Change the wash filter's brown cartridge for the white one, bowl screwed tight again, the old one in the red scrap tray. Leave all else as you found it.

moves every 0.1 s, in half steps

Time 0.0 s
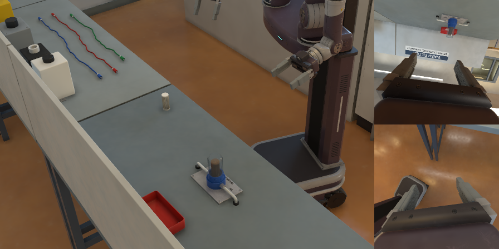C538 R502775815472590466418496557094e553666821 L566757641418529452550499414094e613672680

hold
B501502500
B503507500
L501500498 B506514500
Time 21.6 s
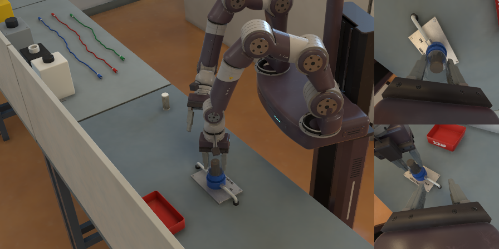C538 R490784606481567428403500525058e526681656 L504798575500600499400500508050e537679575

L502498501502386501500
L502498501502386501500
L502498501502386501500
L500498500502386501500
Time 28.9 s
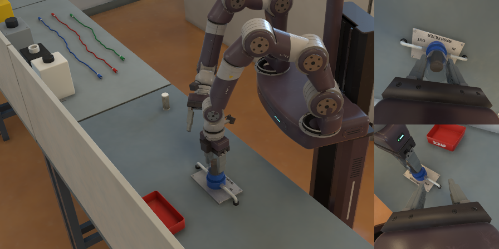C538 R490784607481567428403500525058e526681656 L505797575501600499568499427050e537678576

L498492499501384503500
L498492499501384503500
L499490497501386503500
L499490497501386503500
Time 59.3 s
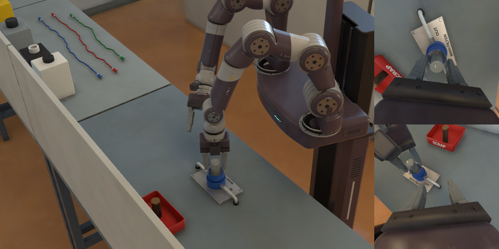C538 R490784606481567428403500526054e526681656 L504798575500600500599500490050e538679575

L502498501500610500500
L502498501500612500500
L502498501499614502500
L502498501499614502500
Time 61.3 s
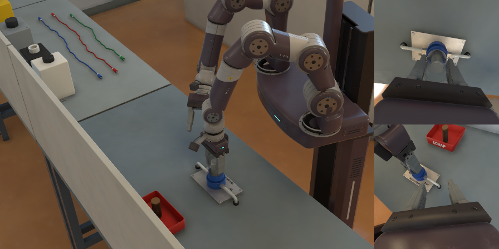C538 R490784607481567428403500526054e526681656 L505798575501600500458501591050e537679576

L500498500501568503500
L500498500501526503500
hold
hold
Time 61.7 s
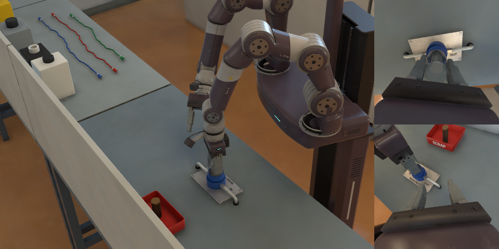C538 R490784607481567428403500526054e526681656 L505798575501600499477501597050e537679576

L500498500501500503510
L500498500501500503508
hold
hold
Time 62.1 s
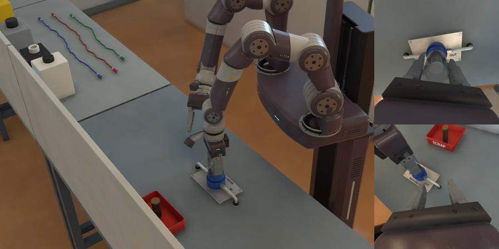C538 R489784606481567428403500526054e526681656 L504798575500600500477500597058e537679575

L503498499500492500500
L503498499500452500500
L502498501502410501500
L502500501502390501500
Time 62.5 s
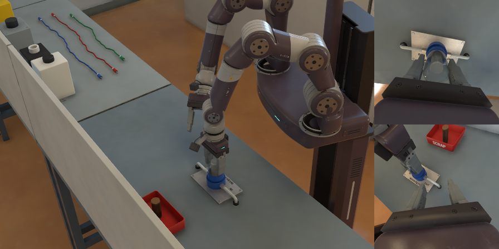C538 R490784607481567428403500526054e526681656 L504798575500600500438500579058e537679575

L502500501500386500500
L502498501500386500500
L502498501502386501500
L504498501502386501500
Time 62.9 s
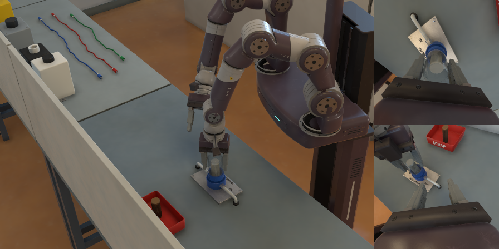C538 R490784607481567428403500526054e526681656 L504798575500600500400500507058e537679575

L504498500500386500500
L502498501501386498500
L502498501503386499500
L502500501502386501500
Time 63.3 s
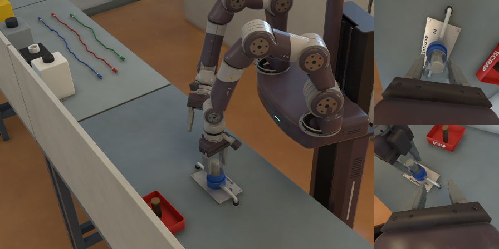C538 R490784607481567428403500526054e526681656 L505798575500600500421500438058e537679575

L503500499500386500500
L502498501500386500500
L502498501502386501500
L502498501502386501500
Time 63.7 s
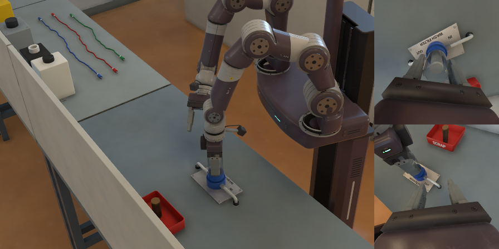C538 R490784607481567428403500526054e526681656 L505798575500600500493500400058e537679575

L503498499502386501500
L502498501500386500500
L502498501501386498500
L502498501502386501500
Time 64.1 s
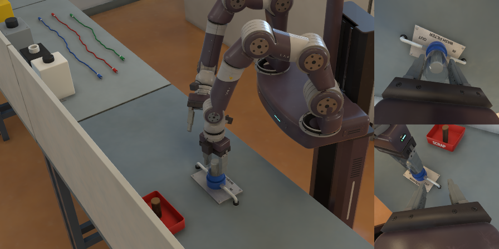C538 R490784607481567428403500526054e526681656 L505798575500600500576500436058e537679576

L502500501502386501500
L502500501502386501500
L502498501502394501500
L503498499500432500500
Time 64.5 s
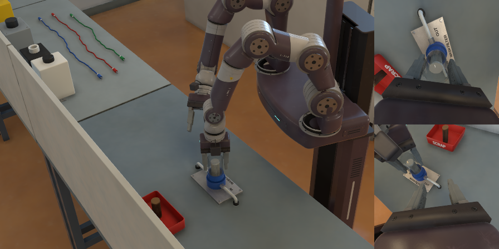C538 R490784607481567428403500526054e526681656 L505798575500600500600500508058e537679575

L503498499500474500500
hold
L502498501500500500482
hold
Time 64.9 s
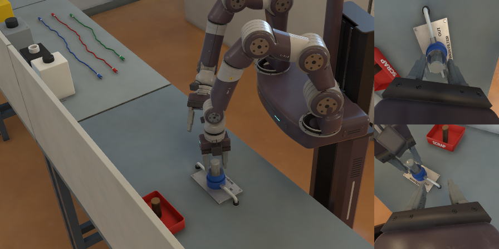C538 R490784607481567428403500526054e526681656 L505798575500600500599500513052e537679575

hold
hold
L504498501500510500500
L504498501500548500500
L504498501500590500500
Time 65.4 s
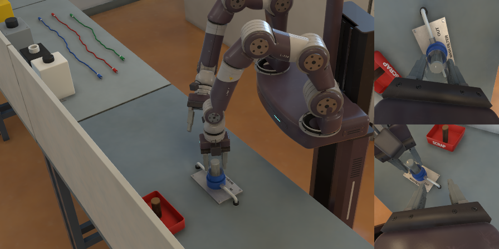C538 R489784606481567428403500526054e526681656 L504798575500600500600500499050e537679575

L504500501498610499500
L504500501498614499500
L504500500497614501500
L504500500497616501500
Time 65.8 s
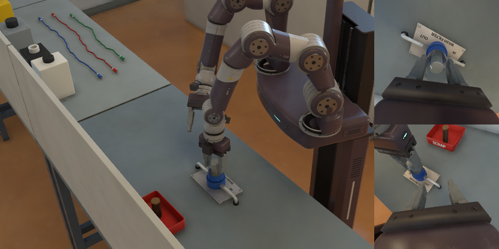C538 R490784606481567428403500526054e526681656 L504798575500600501568500427050e537679575

L504500500497616501500
L504500500497616501500
L504500500497616501500
L504500500497616503500
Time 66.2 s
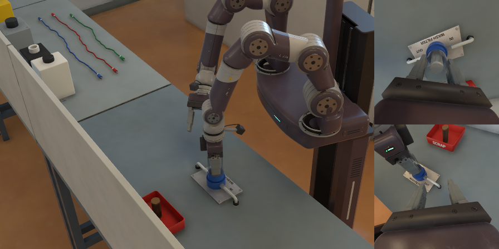C538 R489784607481567428403500526054e526681656 L504798575501600501491501400050e537679575

L504500500499616504500
L504500500499616504500
L504500500499616504500
L504500500499616504500
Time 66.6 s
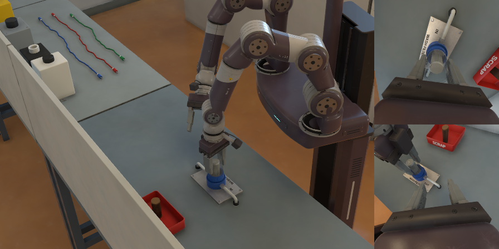C538 R489784607481567428403500526054e526681656 L505798575501600501420501440050e537679575

L504500500499616504500
L503500499499614504500
L503500499499614504500
L503500499499616504500
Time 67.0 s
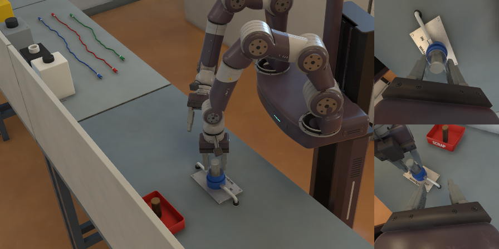C538 R490784607481567428403500526054e526681656 L505799575501600500402501519050e537679575

L503500499499616504500
L503500499500616504500
L503500499500616504500
L503500499501608503500
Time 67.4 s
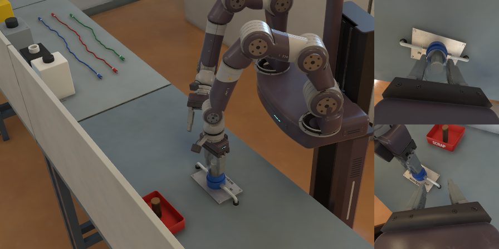C538 R489784607481567428403500526054e526681656 L505799575501600500449501586050e537679575

L502498501501570503500
hold
hold
hold
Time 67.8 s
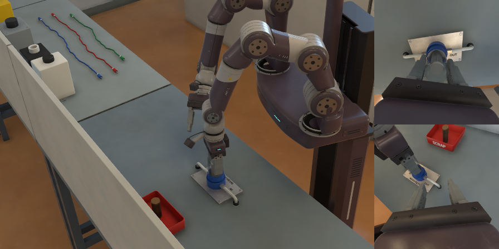C538 R489784607481567428403500526054e526681656 L505799575501600499477501597050e537679576

L502498501501500503510
L502498501501500503507
hold
hold
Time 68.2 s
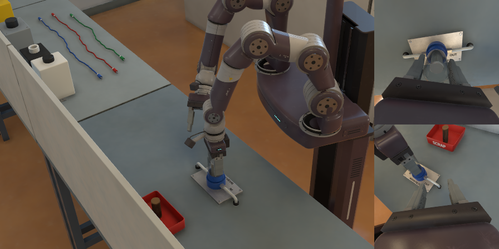C538 R490784607481567428403500526054e526681656 L505799575500600500477500597057e537679576

L502500501500476500500
L502500501502432501500
L502498501502398501500
L503498499500386500500
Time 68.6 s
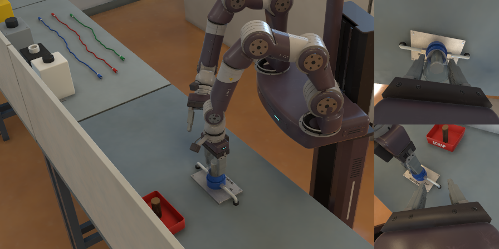C538 R489784607481567428403500526054e526681656 L505799575500600500438500579057e537679575

L503498499500386500500
L502498501500386500500
L500498500500386500500
L500498500502386501500
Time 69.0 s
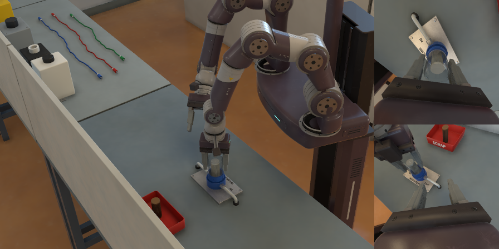C538 R490784607481567428403500526054e526681656 L505799575500600500400500507057e537679576

L502498501502386501500
L502498501500386500500
L502498501500386500500
L502500501502386501500
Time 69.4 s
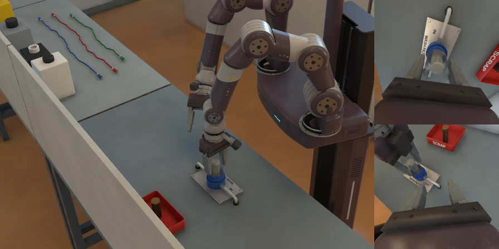C538 R490784607481567428403500526054e526681656 L505799575500600500428500431057e537679576

L503500499502386501500
L503498499503386499500
L502498501503386499500
L502498501500386500500
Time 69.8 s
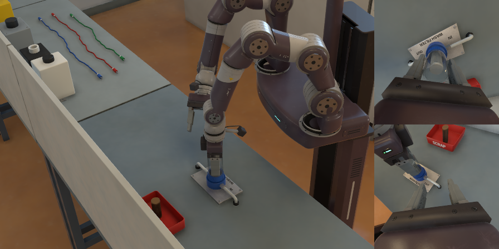C538 R490784607481567428403500526054e526681656 L505799575500600500503500400057e537679575

L502498501500386500500
L502498501502386501500
L502500501502386501500
L502500501502386501500
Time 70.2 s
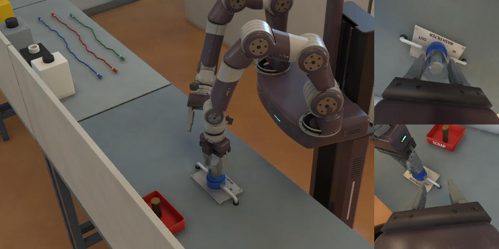C538 R490784607481567428403500526054e526681656 L505799575500600500576500436057e537679575

L502498501500410500500
L503498499500456500500
L502498501500488500500
hold
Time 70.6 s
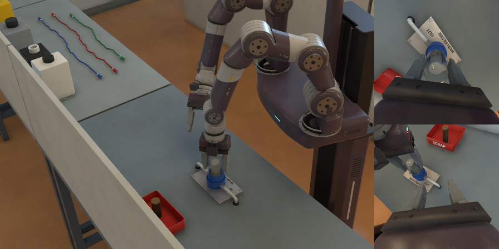C538 R490784607481567428403500526054e526681656 L505799575500600500596500471057e537679575

L500498500500500500483
hold
hold
hold
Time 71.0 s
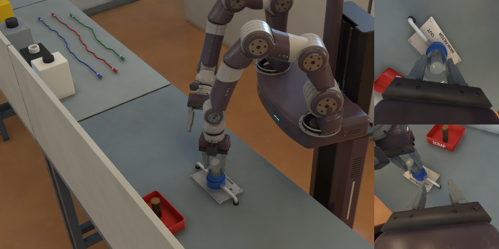C538 R489784607481567428403500526054e526681656 L505799575500600500596500472050e537679576

L504500500500526500500
L504500500500570500500
L504500500500602500500
L504500500500614500500
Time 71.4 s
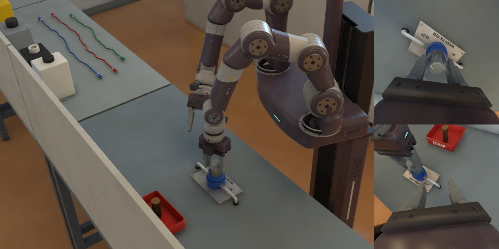C538 R489784607481567428403500526054e526681656 L505799575500600500575500434050e537679575

L503500499500616500500
L503500499497614501500
L503500499497614501500
L503500499497614501500
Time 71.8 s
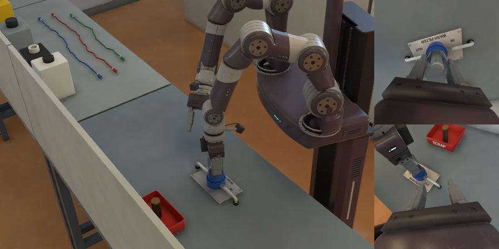C538 R490784607481567428403500526054e526681656 L505799575501600501501501400050e537679575

L503500499497614501500
L503500499497614501500
L503500499499614502500
L502500501499614504500
